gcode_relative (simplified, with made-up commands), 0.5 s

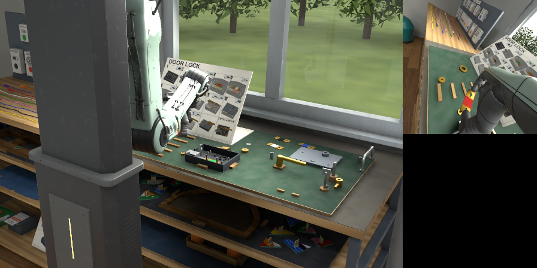R 505 189 101, -2 3 -100, 67 74 1, 35, tips 21 19 134, 21 93 135, 8 54 75, -13 51 67. Base. Camera -800 -758 735, 78 51 -37, 55 -83 1

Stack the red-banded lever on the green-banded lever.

G91 G1 X4.3 Y-63.2 Z-9.1 A0.7 B0.6 C19.9 S19.9
